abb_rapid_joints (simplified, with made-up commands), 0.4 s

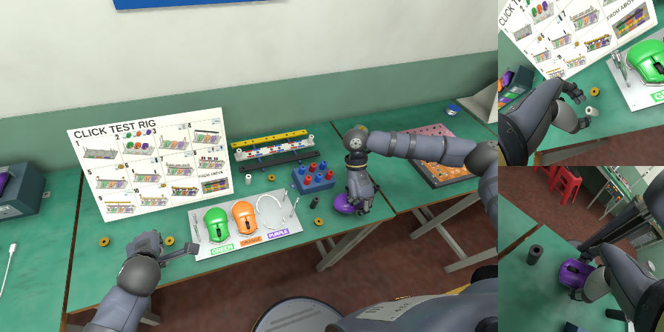R joints 81 41 -98 93 111 -101 -129, 421 -210 33, 0 0 -100, -100 -4 0, 57, tips 15 10 124, 23 80 125, 6 84 125, -10 40 61, -21 40 55. L joints 110 103 -124 130 50 -55 49, 400 421 68, 0 0 -100, -98 -17 0, 32, tips 15 -23 124, 23 -70 125, 6 -70 125, -10 -40 66, -22 -39 60. Torso joints 641. Base. Camera 144 279 742, 57 -21 -79, -29 -96 5
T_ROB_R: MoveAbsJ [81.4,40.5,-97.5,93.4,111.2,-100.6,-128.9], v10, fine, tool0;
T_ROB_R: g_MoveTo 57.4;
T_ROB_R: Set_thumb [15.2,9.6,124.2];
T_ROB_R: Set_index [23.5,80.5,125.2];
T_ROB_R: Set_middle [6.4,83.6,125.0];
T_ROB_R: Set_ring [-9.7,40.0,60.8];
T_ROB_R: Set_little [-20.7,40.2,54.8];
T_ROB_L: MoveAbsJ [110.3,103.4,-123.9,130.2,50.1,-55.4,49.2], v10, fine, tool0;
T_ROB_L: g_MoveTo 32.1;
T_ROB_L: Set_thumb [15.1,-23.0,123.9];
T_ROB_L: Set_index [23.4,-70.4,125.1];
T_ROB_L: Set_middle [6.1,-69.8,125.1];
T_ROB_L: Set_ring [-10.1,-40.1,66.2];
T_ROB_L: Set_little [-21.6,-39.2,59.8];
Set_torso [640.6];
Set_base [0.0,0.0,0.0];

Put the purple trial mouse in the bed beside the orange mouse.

T_ROB_R: MoveAbsJ [88.4,43.5,-93.3,97.4,122.3,-99.9,-111.3], v300, fine, tool0;
T_ROB_R: g_MoveTo 42.8;
T_ROB_R: Set_thumb [16.2,26.7,123.2];
T_ROB_R: Set_index [22.6,71.2,124.2];
T_ROB_R: Set_middle [6.2,74.4,123.3];
T_ROB_R: Set_ring [-9.6,40.9,57.4];
T_ROB_R: Set_little [-21.0,40.5,52.5];
T_ROB_L: MoveAbsJ [111.1,103.5,-124.7,130.1,50.1,-55.5,49.0], v10, fine, tool0;
T_ROB_L: Set_thumb [15.6,-22.9,124.1];
T_ROB_L: Set_middle [6.1,-70.0,125.1];
T_ROB_L: Set_ring [-10.4,-40.2,66.6];
T_ROB_L: Set_little [-21.3,-39.2,60.2];
Set_base [-0.1,0.0,0.0];
